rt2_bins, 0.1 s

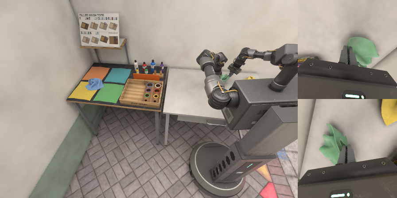R 667 -157 872, 18 1 -98, -81 -57 -16, 4. L 605 16 871, 9 -17 -98, 99 -7 10, 4. Base. Camera -486 644 1855, 67 3 -74, -2 -100 -6

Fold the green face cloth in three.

0 123 133 135 132 128 117 251 126 136 135 127 127 128 248 128 128 128
